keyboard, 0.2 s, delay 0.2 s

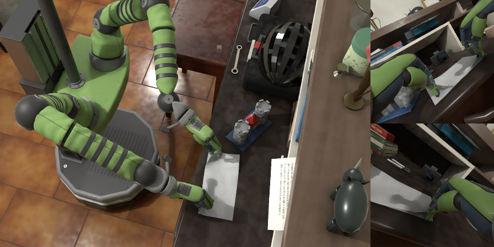R 72 1333 424, 38 91 -14, 86 -40 -30, 7, tips 16 23 147, 15 59 144, 6 32 79. L 120 1332 610, 47 80 -37, -63 60 49, 3, tips 16 -26 146, 15 -57 144, 6 -31 76. Camera 2548, 1 88 48, 100 -1 0

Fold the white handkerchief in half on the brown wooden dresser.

R> a11 r26 w2 thumb 0 1 0 L> a10 r23 w10 z2 thumb 1 -2 1
